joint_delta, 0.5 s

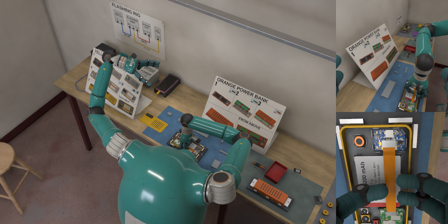R joints 84 18 -75 94 74 -88 -81, 365 73 28, 1 0 -100, -99 11 -1, 9, tips 0 -13 129, 12 13 130, -12 13 130. L joints 44 64 19 91 -54 92 -130, 440 308 422, 24 -93 -30, -97 -24 -4, 126, tips 0 75 145, 12 -74 147, -12 -74 147. Torso joints 478. Base. Camera -651 -401 1609, 57 33 -75, 47 -88 -3

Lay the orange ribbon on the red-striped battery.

R501500501497501500498491t500505501i500493501m500493501 B500500500
